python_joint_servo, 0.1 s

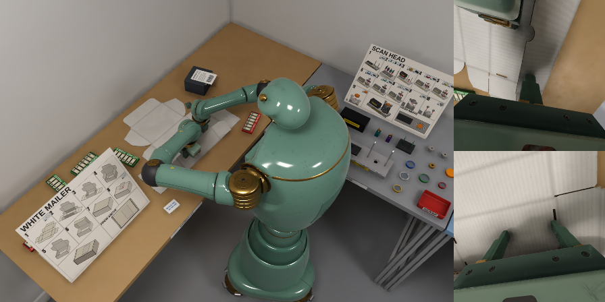R joints 66 13 -77 78 81 -100 93, 530 -43 877, 22 0 -98, 0 -100 0, 86. L joints 88 26 -106 102 91 -84 16, 470 92 908, 21 0 -98, -98 0 -21, 0. Torso joints 366. Base. Camera -290 766 2301, 37 -46 -81, -78 -62 0
right.servo_j([1.153, 0.229, -1.345, 1.356, 1.407, -1.742, 1.624])
right.gripper.move(0.086)
left.servo_j([1.541, 0.458, -1.847, 1.772, 1.592, -1.460, 0.272])
left.gripper.move(0.000)
torso.move(0.366)
base.move(0.000, 0.000, 0.000)

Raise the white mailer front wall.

right.servo_j([1.145, 0.224, -1.348, 1.336, 1.407, -1.730, 1.600])
left.servo_j([1.519, 0.449, -1.849, 1.741, 1.566, -1.441, 0.257])
torso.move(0.365)
